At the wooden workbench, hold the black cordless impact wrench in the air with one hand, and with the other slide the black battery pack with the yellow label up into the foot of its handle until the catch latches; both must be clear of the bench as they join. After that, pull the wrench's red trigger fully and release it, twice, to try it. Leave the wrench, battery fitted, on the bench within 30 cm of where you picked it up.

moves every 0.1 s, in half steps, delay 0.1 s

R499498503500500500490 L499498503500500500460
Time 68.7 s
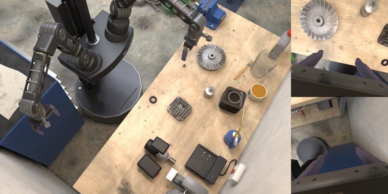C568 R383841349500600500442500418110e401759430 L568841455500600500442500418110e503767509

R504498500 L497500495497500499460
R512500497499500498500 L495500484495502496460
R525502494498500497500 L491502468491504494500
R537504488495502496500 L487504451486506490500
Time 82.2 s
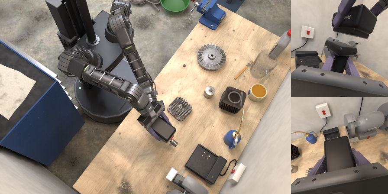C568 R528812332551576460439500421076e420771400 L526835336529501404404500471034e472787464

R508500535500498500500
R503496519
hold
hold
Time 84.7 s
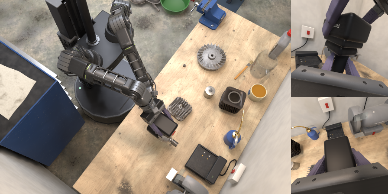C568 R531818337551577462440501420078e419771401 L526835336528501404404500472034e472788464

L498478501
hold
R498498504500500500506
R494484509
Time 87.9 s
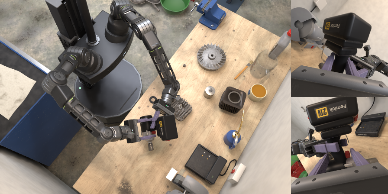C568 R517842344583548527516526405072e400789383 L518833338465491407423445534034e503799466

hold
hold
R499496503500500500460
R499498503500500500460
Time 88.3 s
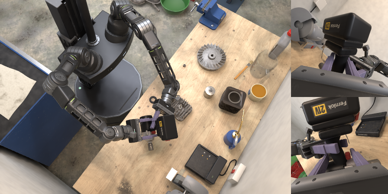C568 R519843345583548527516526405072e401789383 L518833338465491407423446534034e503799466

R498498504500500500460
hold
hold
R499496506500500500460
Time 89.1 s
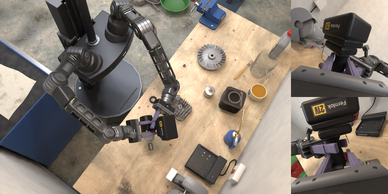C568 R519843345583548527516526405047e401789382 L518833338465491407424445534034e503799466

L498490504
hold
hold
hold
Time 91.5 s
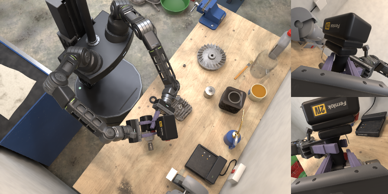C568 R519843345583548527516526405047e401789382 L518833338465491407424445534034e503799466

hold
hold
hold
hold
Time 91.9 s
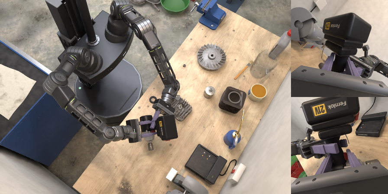C568 R519843345583548527516526405047e401789382 L518833338464491407424445534034e503799466

hold
hold
hold
hold
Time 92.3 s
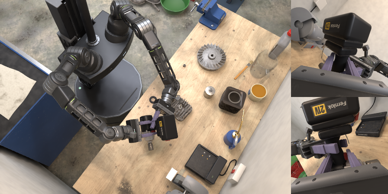C568 R519843345583548527516526405047e401789382 L518833338464491407424445534034e503799466

hold
hold
hold
hold
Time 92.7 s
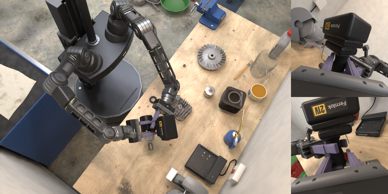C568 R519843345583548527516526405047e401789382 L518833338464491407424445534034e503799466

hold
hold
hold
hold
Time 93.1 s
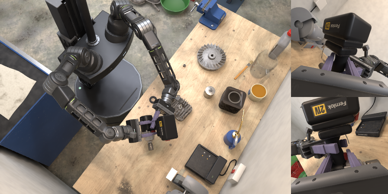C568 R519843345583548527516526405047e401789382 L518833338464491407424445534034e503799466

hold
hold
hold
hold
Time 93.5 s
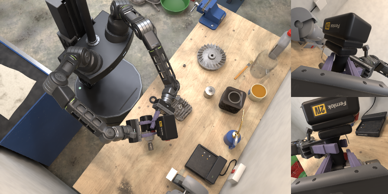C568 R519843345583548527516526405047e401789382 L518833338464491407424445534034e503799466

hold
hold
hold
hold
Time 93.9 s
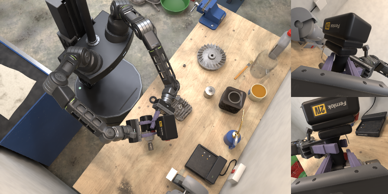C568 R519843345583548527516526405047e401789382 L518833338464491407424445534034e503799466

R498496504500500500525
hold
hold
hold
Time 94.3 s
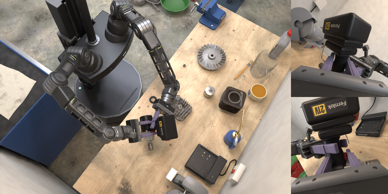C568 R519843345583548527516526405047e401789382 L518833338465491407424445534034e503799466

hold
hold
hold
hold
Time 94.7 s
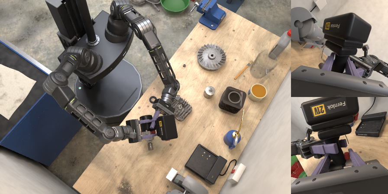C568 R519843345583548527516526405066e401789382 L518833338465491407424445534034e503799466

hold
R491492501
R479486497
R461474492 L498488504498498501500
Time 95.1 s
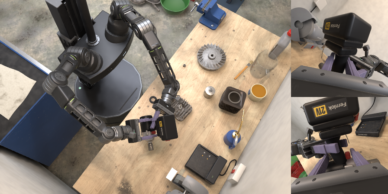C568 R517842344583548527516526405072e401789383 L518833338465491407423445534034e503799466

R444464486 L498490501
R434460483 L498490494500494504500
R433460481 L502492484503486508500
R438462485 L504490473503478512500
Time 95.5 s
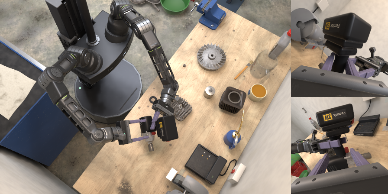C568 R505835340583548527516526405072e396785387 L518833336469492405423444530034e502799466

R445466488 L506492465505472516500
R450470489 L508492461507470515500
R452470488 L508492461508470516500
R455470489 L506494465508470516500
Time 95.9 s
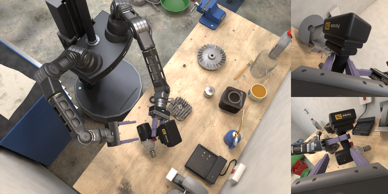C568 R493828336583548527516526405072e393782390 L521834327492495400425435510034e498797465

R459474491 L504494469507474515500
R468480495 L503490479505480511500
R479484497 L501488487503488508500
R487490501 L500488496498494523500
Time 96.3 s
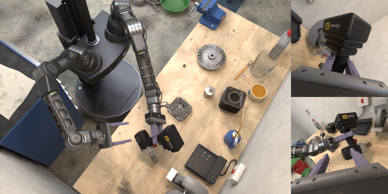C568 R485823334583548527516526405072e391781392 L522835320511501401432428492034e491797462

L501488502493496548500
L500484504488498570500e528506506
L500486504486498585500e536510508
L499488506484498594500e540512510
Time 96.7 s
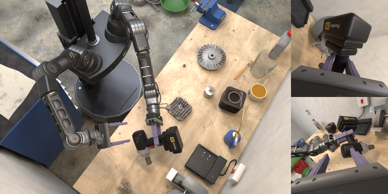C568 R484823333583548527516526405072e391781392 L522835319512502401468406494034e494798462

L500486504484498596500
L500484504485498595500
L500486504486498597500
L498488504486500597500
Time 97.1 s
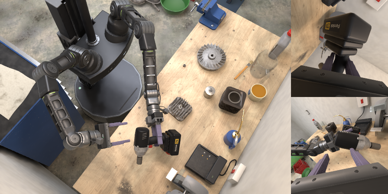C568 R484823333583548527516526405072e391781392 L522835320513502401541409503034e503800465

L498488504485498595500
L498488504484498596500
L495488503484500596500e530536507
L498488504487500580500e521530503
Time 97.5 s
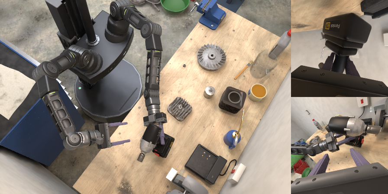C568 R484823333583548527516526405072e391781392 L522835319512502401592463511034e513807468

L496486505492500558500e516522502
L493500504495500532500e511524498
L495514503
L495540503498500501500
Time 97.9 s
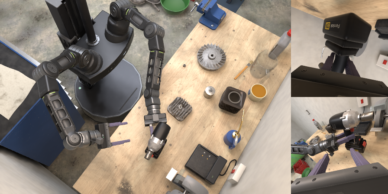C568 R484823333583548527516526405072e391781392 L522837320512502401599500512034e517812470

L498556504
R500496504 L498558504
L500542504
L499522506
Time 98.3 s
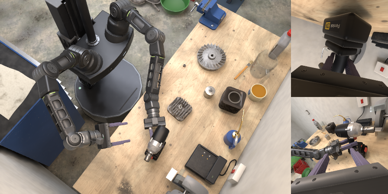C568 R484823333583548527516526405072e391781392 L522850319512502401599500512034e519821468

L496508505
L498500504
hold
hold
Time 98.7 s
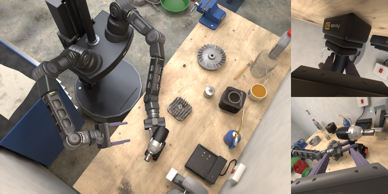C568 R484823333583548527516526405072e391781392 L522853320513501401599500513034e519825468

hold
hold
L499492503498500501500
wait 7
L499496506500500500520
hold
hold
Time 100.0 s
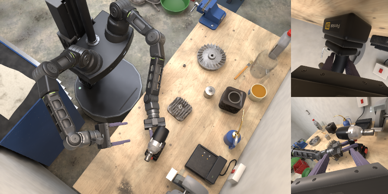C568 R484823333583548527516526405072e391781391 L522853320513501401599500513034e519825468

hold
hold
L498506501
L499502503500500500516
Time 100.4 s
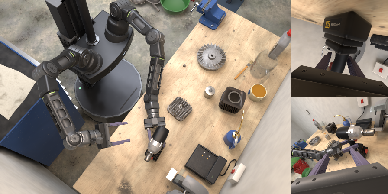C568 R484823333583548527516526405072e391781391 L522852320513501401599500513054e519825468

L496500519502500499500
L493500540
L490494569502500499500
L488490591
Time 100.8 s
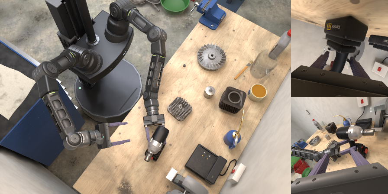C568 R484823333583548527516526405072e391782391 L521853326513501401599500513070e522822471

L488486603
L488486603e533448569
L489486586
L491490563
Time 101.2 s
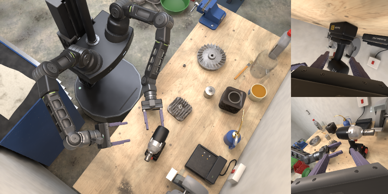C568 R484823333583548527516526405072e391782391 L519850347513502401599499513070e530811485

L495494537
hold
L499498503
hold
hold
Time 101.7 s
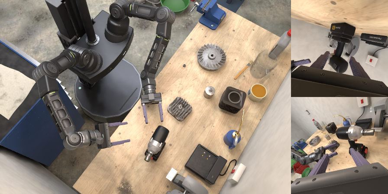C568 R484823333583548527516526405072e391782391 L518849353513502401599499513070e532807491

hold
hold
L499500503
hold
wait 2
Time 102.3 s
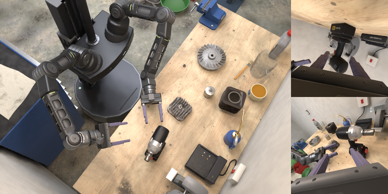C568 R484823333583548527516526405072e391782391 L518849353513502401599499513070e532807491

hold
hold
hold
hold
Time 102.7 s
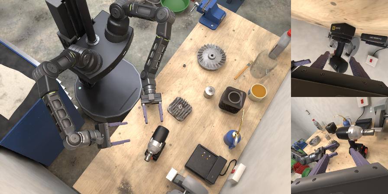C568 R484823333583548527516526405072e391782391 L518849353513502401599499513070e532807491

hold
hold
hold
hold
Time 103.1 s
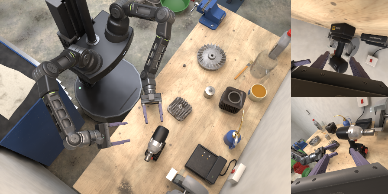C568 R484823333583548527516526405072e391782391 L518849353513502401599499513070e532807491

done
